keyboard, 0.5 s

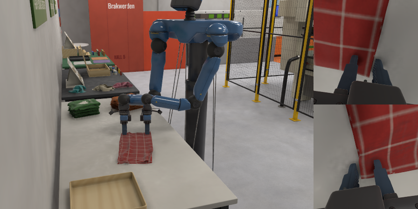R -217 786 1810, 0 100 -7, 6 -7 -100, 30. L -66 786 1814, 0 100 -7, -6 7 100, 30. Base. Camera 800, 0 31 95, 100 0 0

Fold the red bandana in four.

R> f1 s3 x9 L> s3 x9 B 0 0 -0.1
